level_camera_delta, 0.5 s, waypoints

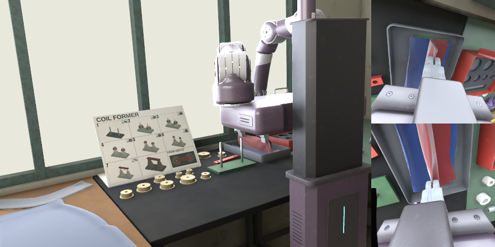R 346 374 1481, 13 99 7, 87 -15 47, 2. L 264 374 1639, 23 94 25, 83 -32 46, 2. Base. Camera 460, -1 18 98, 100 7 0

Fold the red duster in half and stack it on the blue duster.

R483525490502500496498 L482524491497501501498
